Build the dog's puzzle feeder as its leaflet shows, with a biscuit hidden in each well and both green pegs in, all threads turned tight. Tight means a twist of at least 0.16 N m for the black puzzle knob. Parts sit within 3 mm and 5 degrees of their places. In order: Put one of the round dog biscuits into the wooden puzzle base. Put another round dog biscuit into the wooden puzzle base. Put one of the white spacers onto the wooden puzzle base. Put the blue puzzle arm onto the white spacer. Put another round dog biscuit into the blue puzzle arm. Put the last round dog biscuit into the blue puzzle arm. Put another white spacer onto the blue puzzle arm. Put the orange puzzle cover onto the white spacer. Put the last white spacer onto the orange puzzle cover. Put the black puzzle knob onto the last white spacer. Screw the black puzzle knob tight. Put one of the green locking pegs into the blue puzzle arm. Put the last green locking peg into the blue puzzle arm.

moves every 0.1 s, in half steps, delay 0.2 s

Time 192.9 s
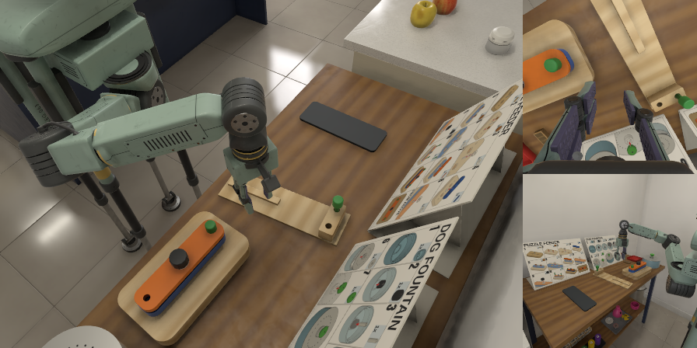C553 R485671359499600500587500549038e395634360

R600514522
R602514522
R604514522
R598516520
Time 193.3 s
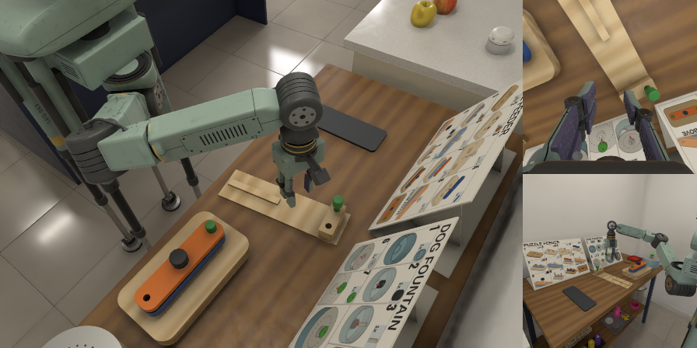C553 R506674364499600500587500549038e416633360

R574526516
R546534509
R524526505
hold
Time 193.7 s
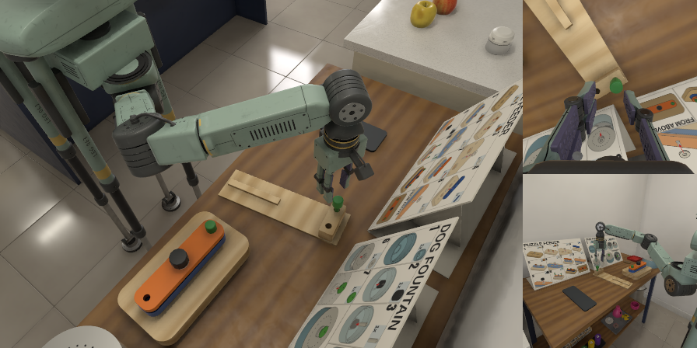C553 R524678368499600500587500549038e435635365

hold
hold
R498522500
R498544500
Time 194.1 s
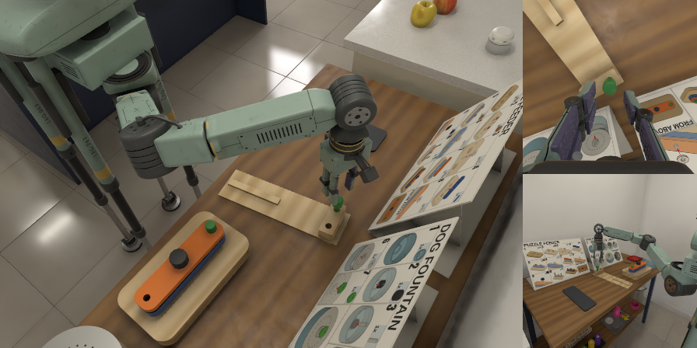C553 R526680368500600500587500549038e437637365

R500552498e496530486
R500542498
R500526500
R500508500
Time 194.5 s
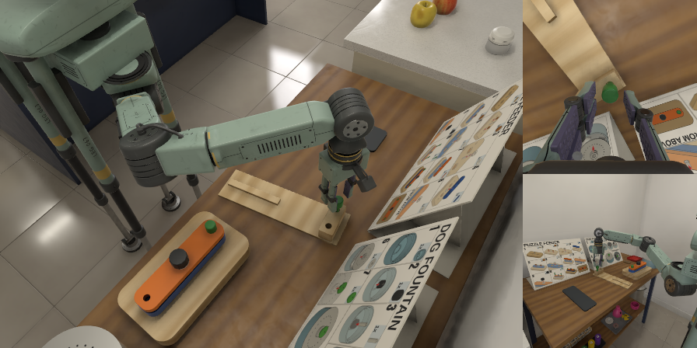C553 R526689368500600500587500549038e436640363

hold
R500500500500500500479
hold
hold
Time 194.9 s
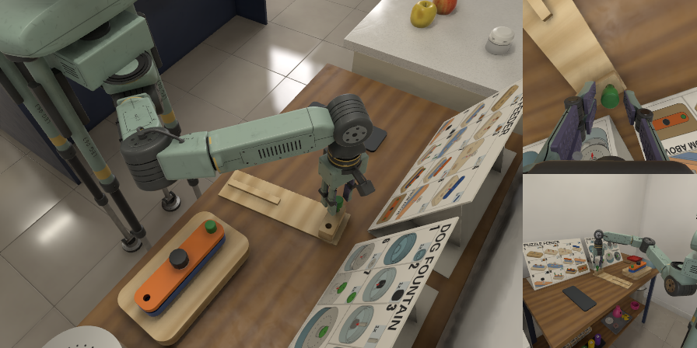C553 R526691368500600500587500549038e436642362

hold
hold
hold
R500500500500500500494
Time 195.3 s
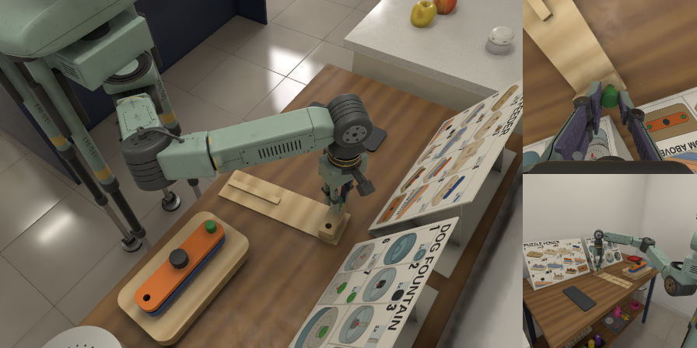C553 R526691368500600500587500549022e436642362

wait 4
R500470500
R500438500
R498410500
R492400496
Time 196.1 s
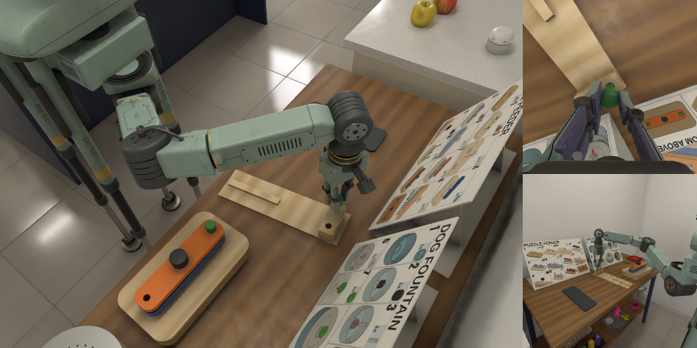C553 R526687368500600500587500549022e436641362

R470406485
R447426471
R423454458
R409480450
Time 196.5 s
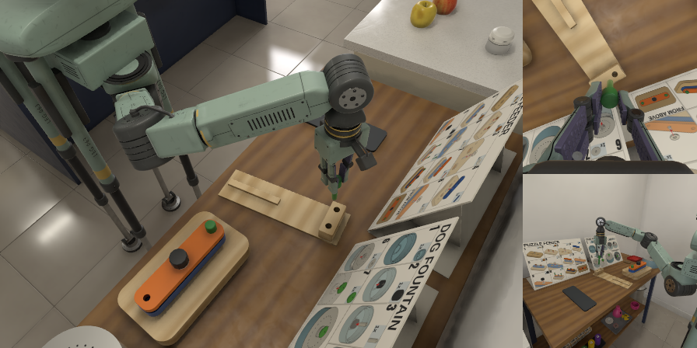C553 R522667366500600500587500549022e436633366

R403494448
R403496448
R405498448
R405498448
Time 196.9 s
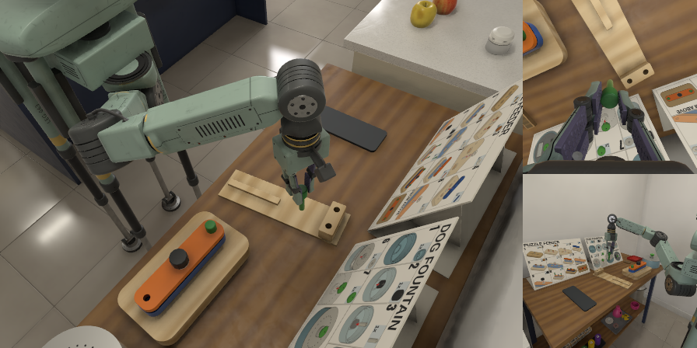C553 R502663355501600500587499549022e419630363

R401498448
R405496448
R403496446
R405498450
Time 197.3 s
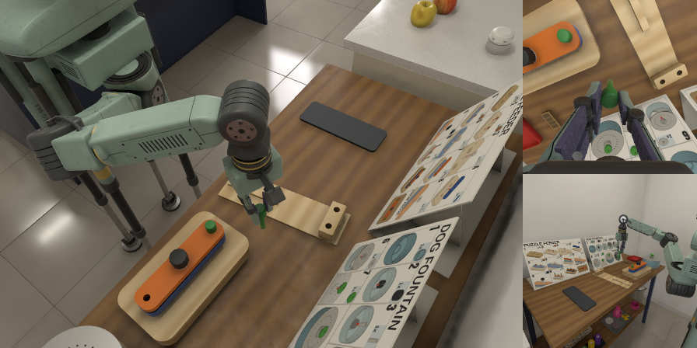C553 R482662344501600500587500549022e400631361

R403498448e432518504
R405496448
R405496448
R405496448
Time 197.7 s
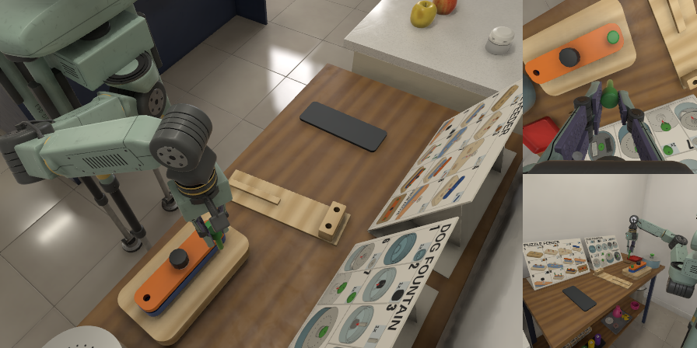C553 R461661333501600500587499549022e384634362

R405498450
R405500450
R409516450e452502521
R423536458e453500523
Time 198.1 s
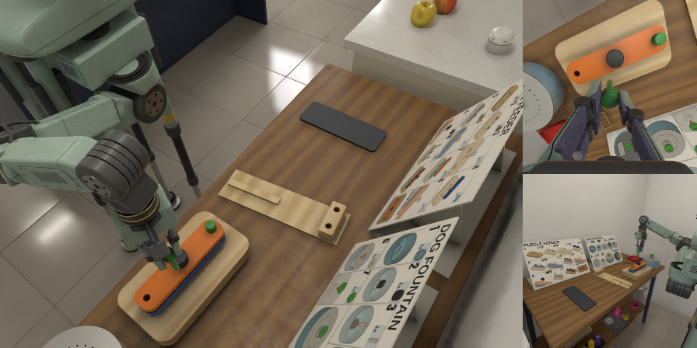C553 R440661323501600500587500549022e371637365

R451548473
R476550487
R492534496
hold
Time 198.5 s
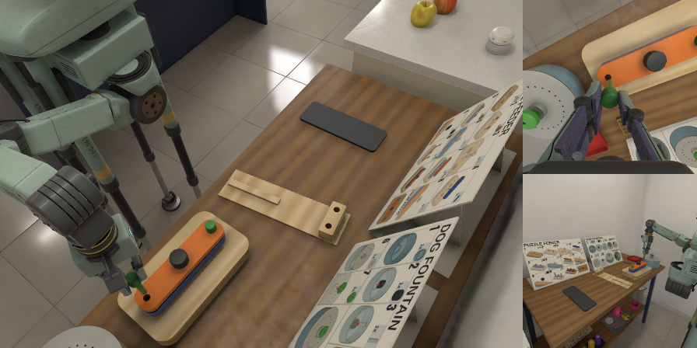C553 R426668315500600500587500549022e362639369

hold
hold
R502512502
R502526502500500502500
R500532502
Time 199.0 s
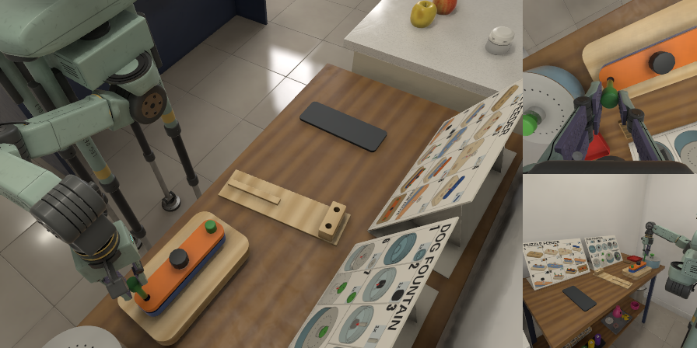C553 R426671315500600500587500549022e360641369

R500532500
R500538500
R500546500
R500546500
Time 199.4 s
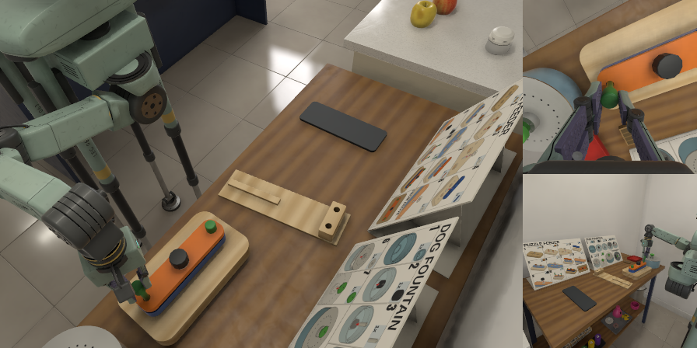C553 R426677315499600500587501549022e359643368

R500538500
R500522500
R500508500500500500511
hold
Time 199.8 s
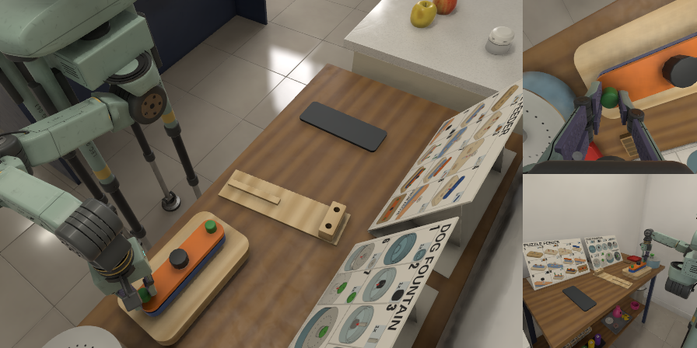C553 R426686315499600500587501549022e357648368

hold
hold
hold
hold
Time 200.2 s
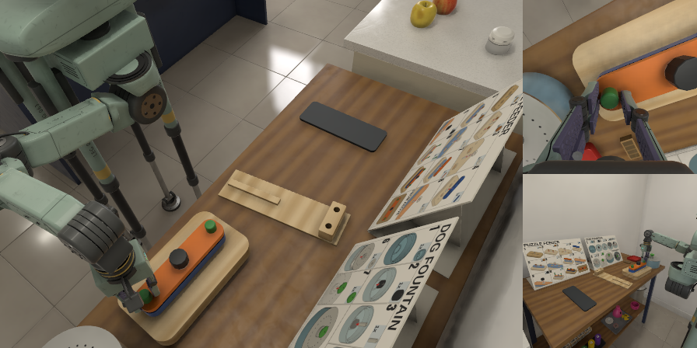C553 R426688315499600500587501549033e357648368

R500470500
R500438502500500500527
R498414516
R493410532
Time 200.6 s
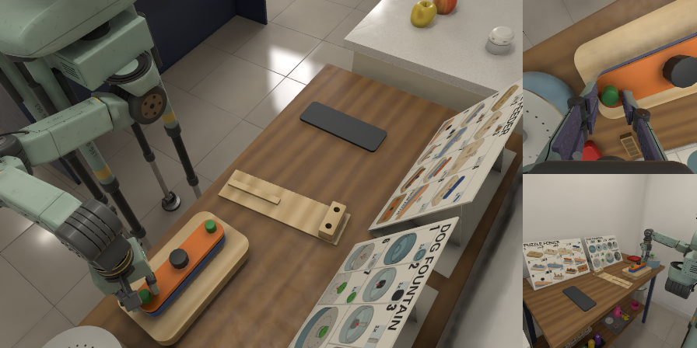C553 R426683315499600500587501549033e357647368

R491426544
R491450548
R493478530
R498494512
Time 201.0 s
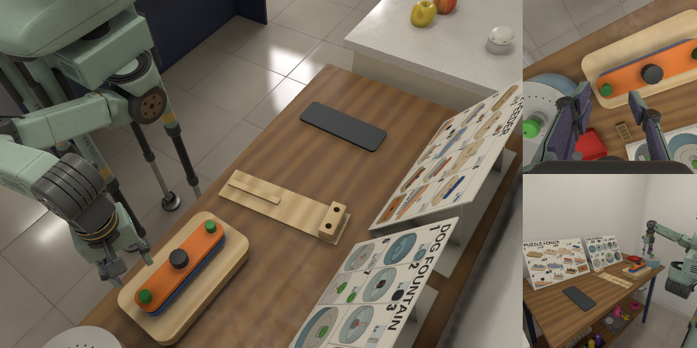C553 R425667323499600499587501549056e357638372

hold
hold
hold
hold
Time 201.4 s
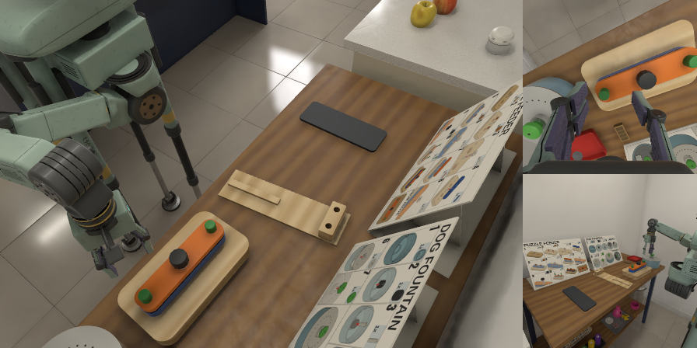C553 R424665325499600500587501549060e356637374

hold
hold
hold
hold
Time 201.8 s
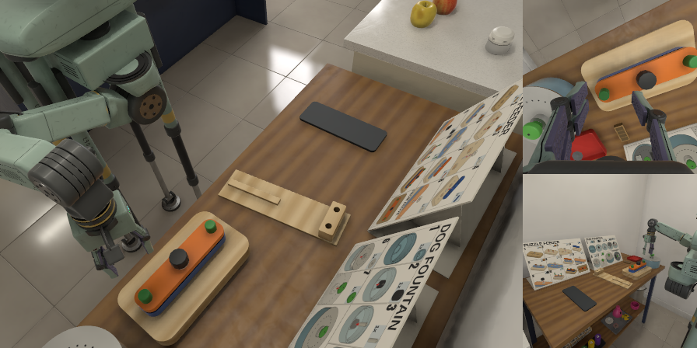C553 R424665325499600500587501549060e356637373

hold
hold
hold
hold
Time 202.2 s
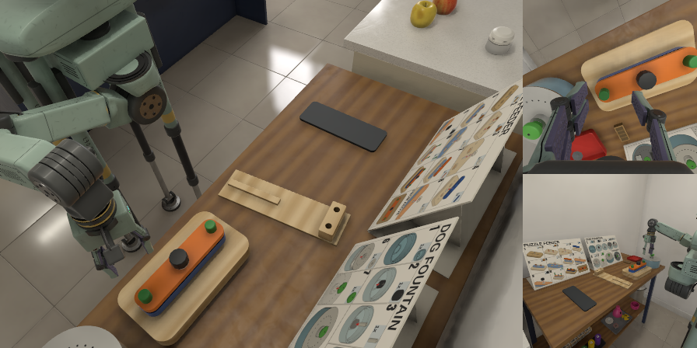C553 R424665325499600500587501549060e356637373

done
